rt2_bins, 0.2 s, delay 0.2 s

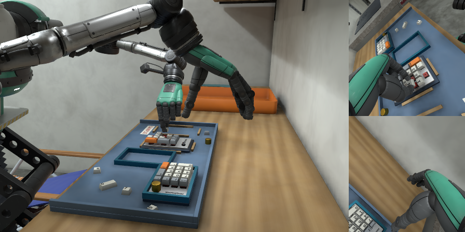R 606 -249 195, 0 0 -100, 100 0 0, 96, tips 15 -12 123, 21 106 124, 4 106 125, -13 107 122, -28 104 102. L 509 71 67, 0 0 -100, 24 97 0, 3, tips 15 -34 124, 16 -58 126, 7 -45 63, -10 -42 56, -22 -42 51. Base. Camera 498 -825 347, 4 96 -27, 100 -5 -1

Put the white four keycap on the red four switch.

0 128 128 128 128 128 128 0 128 128 128 128 128 128 128 128 128 128 128 128 128 128 128 128 128 127 128 128 130 255 128 128 128 128 128 128 128 128 128 128 128 128 128 128 128 128 128 128
